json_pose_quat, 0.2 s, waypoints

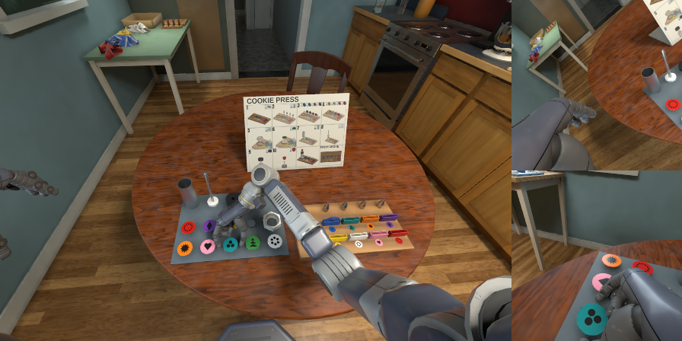R 386 52 773, -53 2 -85, 0 100 3, 35, tips 16 12 124, 15 81 125, 7 43 74, -10 40 66, -21 39 60. L 322 370 1082, 0 0 -100, -100 0 0, 96, tips 15 12 123, 21 -106 124, 4 -106 125, -13 -107 122, -28 -104 102. Base. Camera 112 -5 1391, 68 -6 -73, -8 -100 0
{"right": {"position": [0.386, 0.052, 0.773], "rotation": [0.275, 0.004, -0.961, -0.014], "gripper": 0.035, "thumb": [0.016, 0.012, 0.124], "index": [0.015, 0.081, 0.125], "middle": [0.007, 0.043, 0.074], "ring": [-0.010, 0.040, 0.066], "little": [-0.021, 0.039, 0.060]}, "left": {"position": [0.322, 0.370, 1.082], "rotation": [0.000, 0.707, -0.707, 0.001], "gripper": 0.096, "thumb": [0.015, 0.012, 0.123], "index": [0.021, -0.106, 0.124], "middle": [0.004, -0.106, 0.125], "ring": [-0.013, -0.107, 0.122], "little": [-0.028, -0.104, 0.102]}, "base": [0.000, 0.000, 0.000]}

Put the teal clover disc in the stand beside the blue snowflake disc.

{"right": {"position": [0.386, 0.052, 0.772], "gripper": 0.032, "thumb": [0.015, 0.015, 0.124], "index": [0.015, 0.077, 0.125]}}
